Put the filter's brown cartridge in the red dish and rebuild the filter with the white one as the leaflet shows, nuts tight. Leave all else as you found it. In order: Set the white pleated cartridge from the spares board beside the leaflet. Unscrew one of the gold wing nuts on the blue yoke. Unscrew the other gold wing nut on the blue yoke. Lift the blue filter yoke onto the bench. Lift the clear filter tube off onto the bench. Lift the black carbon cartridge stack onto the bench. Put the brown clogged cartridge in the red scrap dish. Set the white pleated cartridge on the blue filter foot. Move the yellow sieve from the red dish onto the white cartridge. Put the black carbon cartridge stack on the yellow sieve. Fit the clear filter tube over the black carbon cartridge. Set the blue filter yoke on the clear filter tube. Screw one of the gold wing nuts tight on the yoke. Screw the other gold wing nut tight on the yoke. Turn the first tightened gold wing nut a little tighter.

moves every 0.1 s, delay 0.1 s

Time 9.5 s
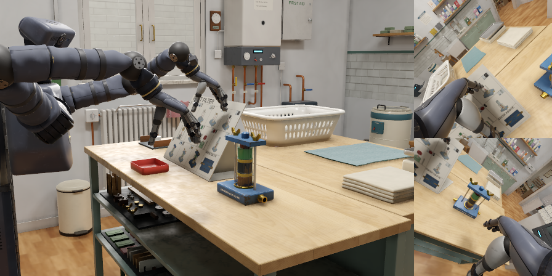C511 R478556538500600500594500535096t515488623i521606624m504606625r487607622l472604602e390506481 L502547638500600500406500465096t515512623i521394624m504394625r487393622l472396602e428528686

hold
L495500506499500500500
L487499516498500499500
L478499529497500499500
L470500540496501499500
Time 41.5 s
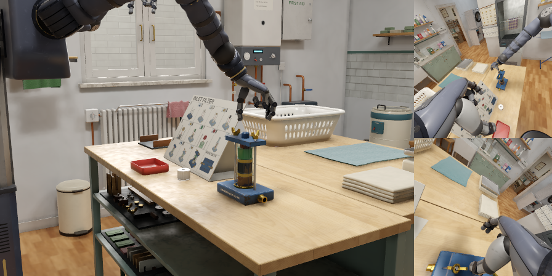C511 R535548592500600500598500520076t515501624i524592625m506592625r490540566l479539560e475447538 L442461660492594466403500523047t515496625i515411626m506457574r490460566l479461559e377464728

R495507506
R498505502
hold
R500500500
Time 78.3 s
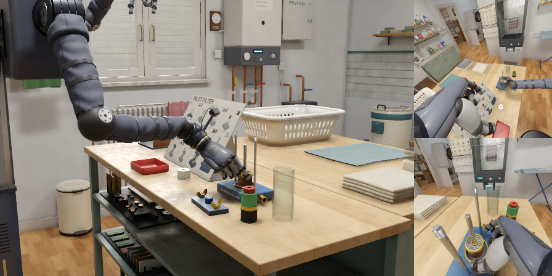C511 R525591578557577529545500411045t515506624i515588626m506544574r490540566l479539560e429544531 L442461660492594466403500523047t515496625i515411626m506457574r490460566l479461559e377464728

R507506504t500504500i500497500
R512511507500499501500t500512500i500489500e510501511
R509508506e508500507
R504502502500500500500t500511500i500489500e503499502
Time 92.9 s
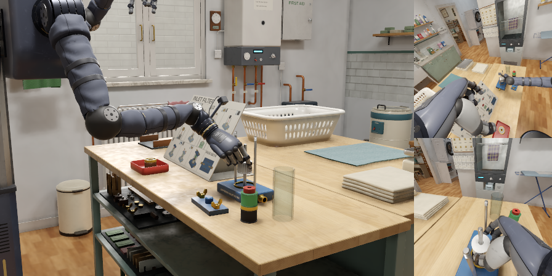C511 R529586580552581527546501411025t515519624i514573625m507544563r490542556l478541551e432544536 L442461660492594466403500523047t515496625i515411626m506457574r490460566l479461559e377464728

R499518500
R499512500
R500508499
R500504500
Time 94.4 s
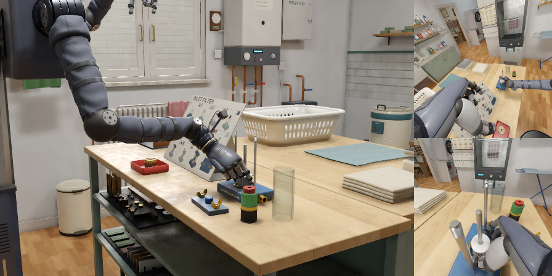C511 R528594579552581527546501411035t515513624i514580625m507544565r490541557l478541552e431545537 L443461660492594466403500523047t515496625i515411626m506457574r490460566l479461559e377464728

R480480490500499500500m500500506r500499504l501498505
R476479490500498500500m500499505l501499504
R471483499500493499500r500500502l501499504
R467488511500488499500i501500500m500500502r500500502
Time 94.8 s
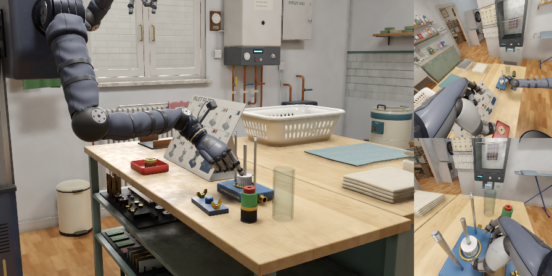C511 R519585576551581529548501412039t515509624i514584625m507543572r490540562l479539558e426543528 L442461660492594466403500523047t515496625i515411626m506457574r490460566l479461559e377464728

R464491520501486499500e484493480
R461493526501486499500m500500501r500500502e485495485
R459496530501487498500r500500502e485499492
R460498532501487498500e486501496
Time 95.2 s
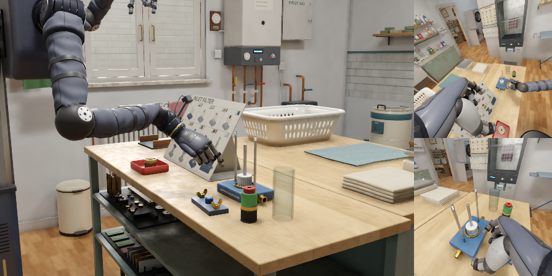C511 R502581585546580539565500424039t515509624i515584625m507543574r490540564l479539559e418541520 L442461660492594466403500523047t515496625i515411626m506457574r490460566l479461559e377464728

R461500533501487499500e487502500
R462501534501487500500e488503503
R463502535501488500500e489505505
R464503535501488499500e490506507
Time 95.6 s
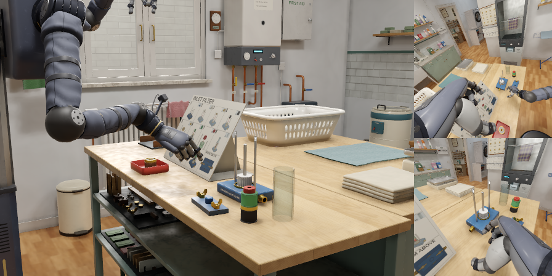C511 R485581600539579548578500438039t515509624i515584625m507543574r490540565l479539559e413542520 L442461660492594466403500523047t515496625i515411626m506457574r490460566l479461559e377464728

R465503536502487499500e490507509
R465504537502487500500e491507510
R466505537502488500500e493508513
R467507538501488499500e494508515
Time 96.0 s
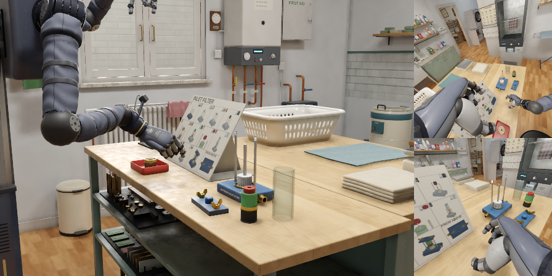C511 R469583617530577556588500453039t515509624i515584625m507543574r490540565l479539559e408545524 L442461660492594466403500523047t515496625i515411626m506457574r490460566l479461559e377464728

R468508538501487499500e495508516
R469508539502487500500e496508516
R471509538502487500500e498508517
R474510536502488500500e500507518
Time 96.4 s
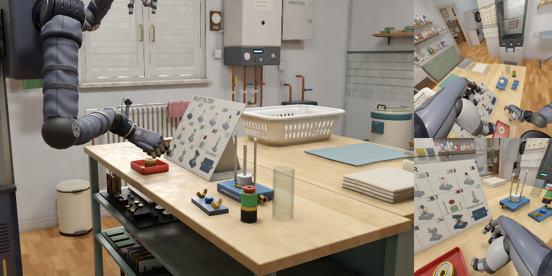C511 R455586634519576562596500470039t515509624i515584625m507543574r490540565l479539559e406549531 L442461660492594466403500523047t515496625i515411626m506457574r490460566l479461559e377464728

R479511531501489500500
R485509526501490500500
R491507518501492500500
R496505511501494500500
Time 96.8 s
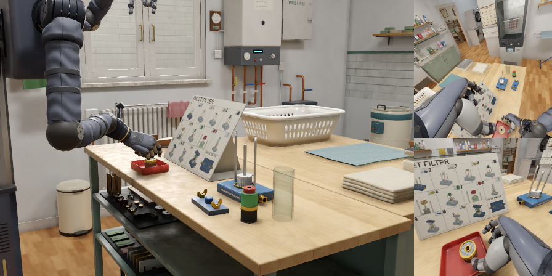C511 R446590647510575566599500486039t515509624i515584625m507543574r490540565l479539559e406552538 L442461660492594466403500523047t515496625i515411626m506457574r490460566l479461559e377464728

R499504505
R500501501
hold
hold
hold
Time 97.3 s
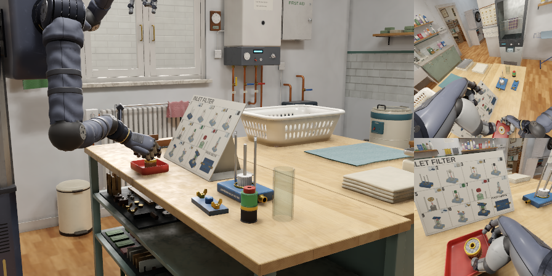C511 R446592649507574567599500490039t515509624i515584625m507543574r490540565l479539559e407552540 L442461660492594466403500523047t515496625i515411626m506457574r490460566l479461559e377464728

R501506508
R502513515
R502514516
R501510513
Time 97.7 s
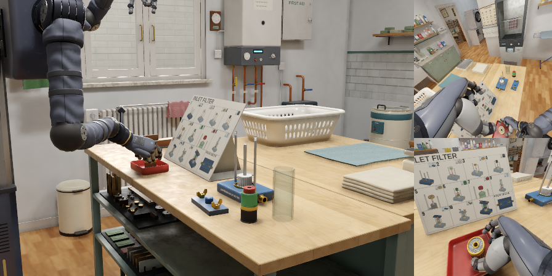C511 R446596654507574566599500490039t515509624i515584625m507543574r490540565l479539559e407553545 L442461660492594466403500523047t515496625i515411626m506457574r490460566l479461559e377464728

R501505508
Re505500501
hold
hold
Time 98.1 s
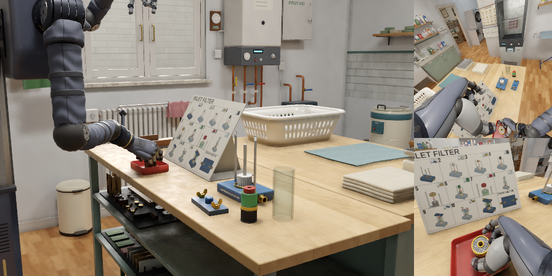C511 R446597656507574567599500490039t515509624i515584625m507543574r490540565l479539559e407554547 L442461660492594466403500523047t515496625i515411626m506457574r490460566l479461559e377464728

Rt500504500i500496500
Rt500512500i500488500
hold
Rt500511500i500490500
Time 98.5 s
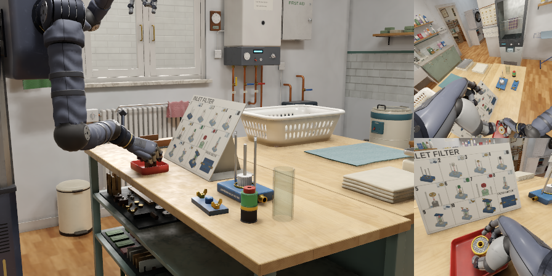C511 R446597656507574567599500490029t515516624i515577626m507543574r490540565l479539559e408554547 L442461660492594466403500523047t515496625i515411626m506457574r490460566l479461559e377464728

Rt500498500i500499500
Rt500503500i500494499m500500499
Rt501509498i501488497m500500497r500500497l500500498
Rt501514497i502486497l501500497
Rm500500497
